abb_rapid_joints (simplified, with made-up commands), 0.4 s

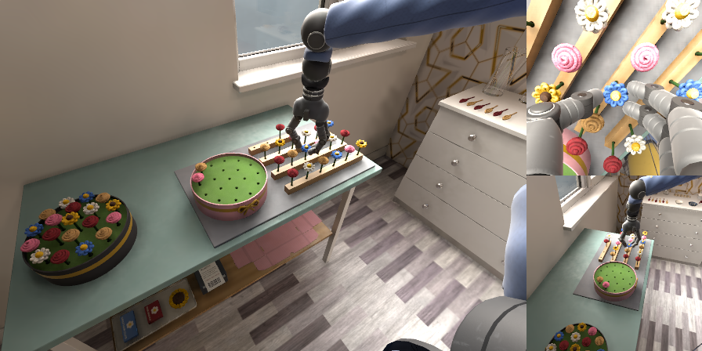R joints 123 47 -130 105 -71 17 -84, 751 -374 97, 0 0 -100, -68 -73 0, 28, tips 0 -26 176, 15 26 178, -15 23 177. Torso joints 574. Base. Camera 135 -31 595, 70 -22 -68, -30 -96 0
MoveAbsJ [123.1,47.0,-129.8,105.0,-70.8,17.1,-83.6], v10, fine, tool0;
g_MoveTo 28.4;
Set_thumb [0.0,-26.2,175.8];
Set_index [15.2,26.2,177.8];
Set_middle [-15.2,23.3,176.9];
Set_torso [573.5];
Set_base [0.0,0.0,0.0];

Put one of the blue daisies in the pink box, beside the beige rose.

MoveAbsJ [124.8,47.0,-129.1,104.9,-72.5,18.6,-84.0], v60, fine, tool0;
g_MoveTo 10.8;
Set_thumb [0.0,-12.6,172.0];
Set_index [15.2,13.8,174.5];
Set_middle [-15.2,14.6,175.3];
